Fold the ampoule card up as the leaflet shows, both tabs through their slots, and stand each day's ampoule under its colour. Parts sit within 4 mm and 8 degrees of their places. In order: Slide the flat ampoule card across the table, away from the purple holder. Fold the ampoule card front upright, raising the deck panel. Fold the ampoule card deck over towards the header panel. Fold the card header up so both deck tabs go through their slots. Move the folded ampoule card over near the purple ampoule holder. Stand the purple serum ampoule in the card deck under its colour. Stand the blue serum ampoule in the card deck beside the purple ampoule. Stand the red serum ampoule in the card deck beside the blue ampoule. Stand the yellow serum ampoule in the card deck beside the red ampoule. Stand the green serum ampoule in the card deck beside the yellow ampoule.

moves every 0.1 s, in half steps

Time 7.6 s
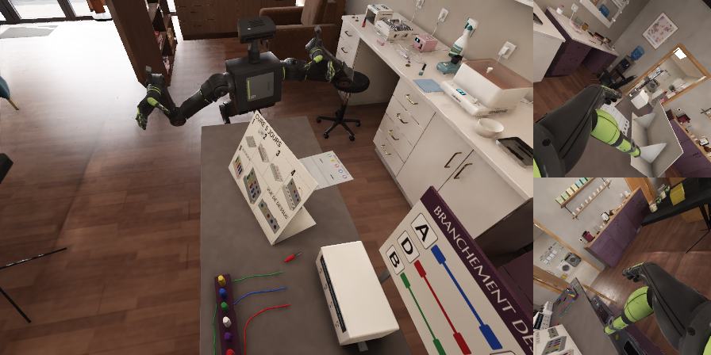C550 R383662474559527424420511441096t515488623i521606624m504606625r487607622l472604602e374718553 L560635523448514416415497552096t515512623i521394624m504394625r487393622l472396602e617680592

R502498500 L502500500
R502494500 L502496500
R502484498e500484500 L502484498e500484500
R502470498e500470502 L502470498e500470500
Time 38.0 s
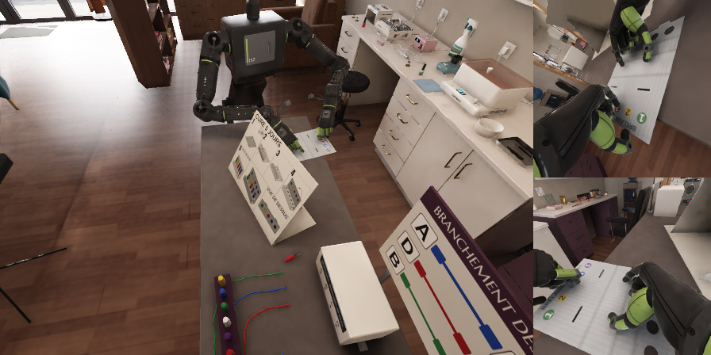C550 R544703478563576517529498404047t516505621i515590624m506543574r490540566l478539560e430673502 L573704491511598484543510590030t515485607i516422608m506457575r490460566l478461559e606664590

Rt491500500 L481440495480492517500
L477438493477492520500t503498499
L471440492482494517500
Rt493499499 L464446489491498509500t504498499
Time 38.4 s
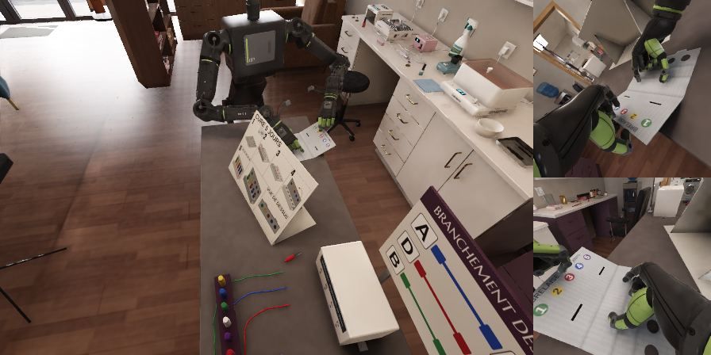C550 R543703478563576517529498404046t515506622i514591625m506543574r490540566l478539560e429673502 L570691490501596471536527589030t514484607i516422608m506457575r490460566l478461559e607663594

Rt493499499i500499499 L472472490498500502500t504498499
Rt494500499i500498499 L495508497504502497500
R496514503t497497501i500501501 L512532502505502495500
R498506502t495498502 L517538504505500495500
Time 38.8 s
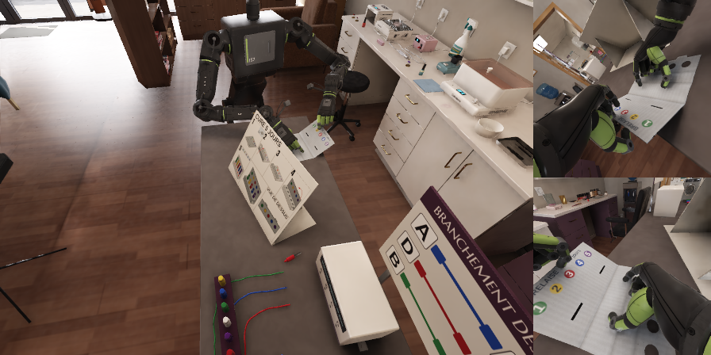C550 R543703478562576517529498404046t516506621i515591624m506543574r490540566l478539560e429673502 L569690490502596472537525589029t516483607i516422608m506457575r490460566l478461559e607663593

R498496502t497498502i499500502 L517528504504500497500
R499488504t497498501 L515512504
R492476503498498502500t499500500i500497499 L513486504t502500500
R486464502494494503500t501508501i501492501m500500499r500500499l501500499e487474482 L507458505500498500500t499501500
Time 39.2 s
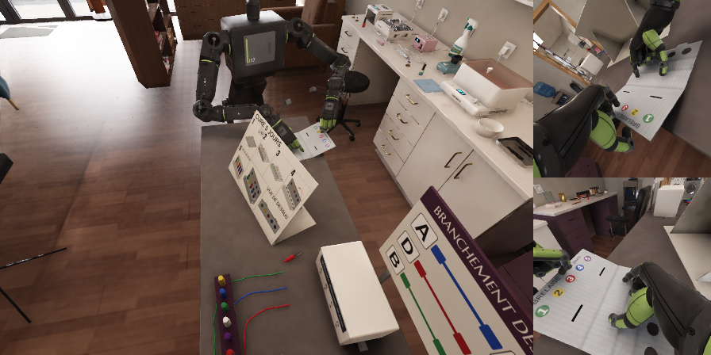C550 R543701478561577518529499404047t513505623i514590626m506543574r490540566l478539560e429672501 L573693490502597474538523590028t519482606i516422608m506457575r490460566l478461559e608662595

R478468501491490507500t503518500i502482500m500500497r500500497l501500497 L496454499503494508500t497505503i499497503
R474482500486486516500t504530494i503470497 L484472490507486517500
R476492500485482520500t500494495i500503492m500500501r500500501l500500501 L477492483510478525500t498505506i499495507
R476498501483480521500t499485494i499514492 L475502483512476527500i500497505
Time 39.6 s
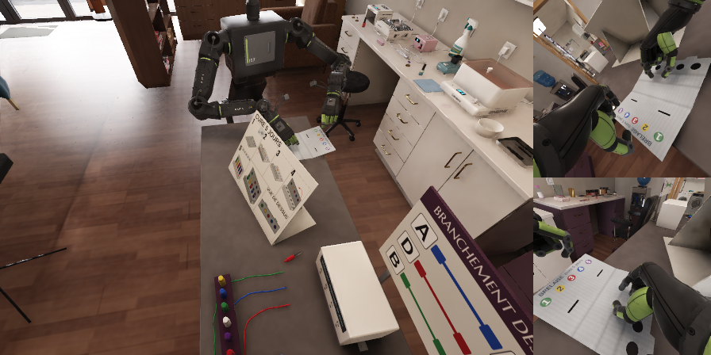C550 R537697478551585516539493408015t517526620i517568623m506543572r490540564l479539558e426665497 L570687489493597478526523594035t516488610i515418612m506457575r490460566l478461559e607662591

R476498503483480519500t498483495i498516493 L475504483510478527500t499504507i500495507
R476498503483480519500t499498491i499502492m500500501 L476504485510478527500t500504506e485512480
R476500503483480521500t501504491i500497492 L476506485510478525500t500505508i500498507
R476498503483480521500t501505493i501496493 L478506485510478525500t500503506i500497505
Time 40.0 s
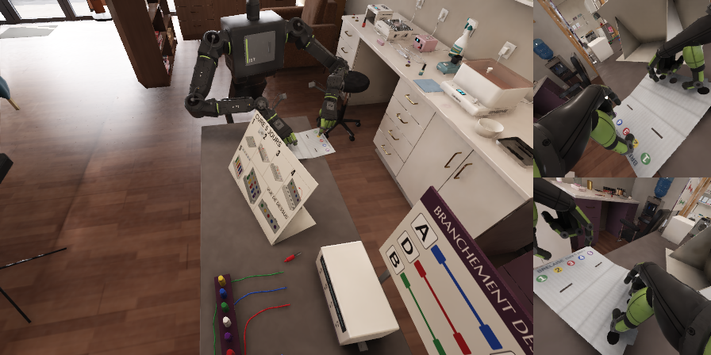C550 R532698478536593509554488417034t515513611i515581612m506543574r490540566l479539559e424659494 L565688485476596483505518598043t515493619i515413621m506457575r490460566l478461559e603665587

R478500503483482521500t500505497i500497500 L478506485510478527500
R479500505483482521500t500510498i501492500m500500497r500500498l500501498 L476506485510478527500i500499501
R476498503483480521500t500501500i500498499m500500499r499500500l501500500 L474508486510478525500t500501501
R477500505485480520500t500504498i501494495m500500498r500500498l500500499 L469508484510478525500
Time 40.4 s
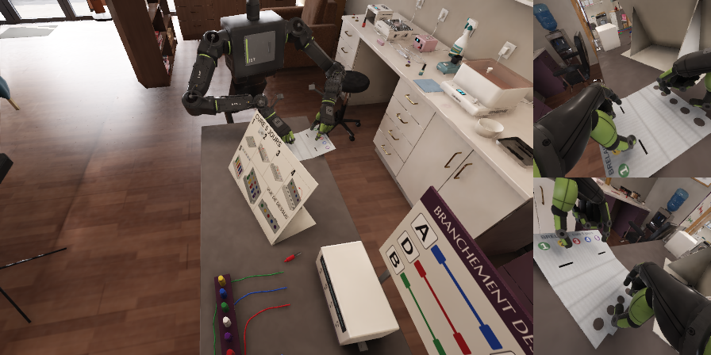C550 R526698478520598500568486428023t516521607i516574610m506543572r490540565l479539558e422655492 L559690481459590485485510598046t515495623i515410624m506457575r490460566l478461559e599670583

R477500505483480521500t500495500i500504498m500500502r500500501l500500501 L457514482510480525500
R477500505483480519500t500496500l500500501e497476490 L441522480505484523500
R476502503483482519500 L435526481503490518500
R476504503483482521500 L437526483501496510500
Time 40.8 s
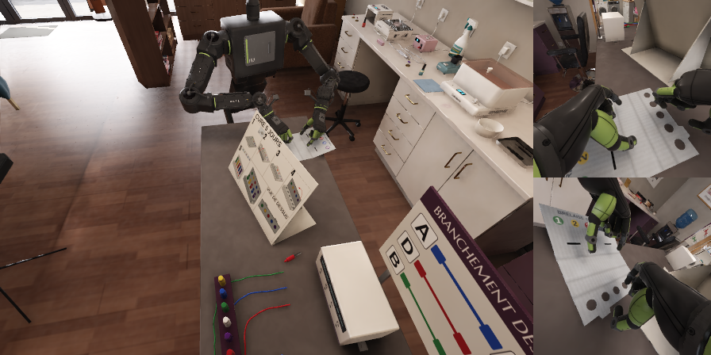C550 R521699478506599488579488440029t516516607i516578608m506543574r490540566l479539559e421651491 L547695476446582484472501596047t515496624i515411624m506457575r490460566l478461559e591676578

R481512505486484518500 L443524486499500506500
R488526504492490511500 L450526489497500505500
R494532503495494505500 L461524494
R498524502 L482520499
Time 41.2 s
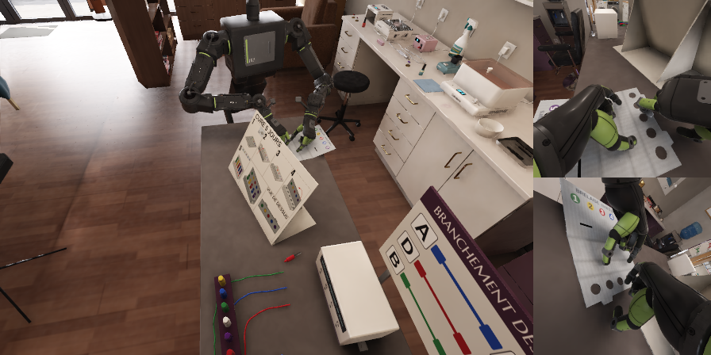C550 R517704478499598480585491449030t516516607i516578608m506543574r490540566l479539560e421651491 L536701473443580483472501596047t515496624i515411624m506457575r490460566l478461559e584681575

R498516502 L494518501
R501512504 L500516502
R500508502 L501514504
L498514502500500500500t496499500
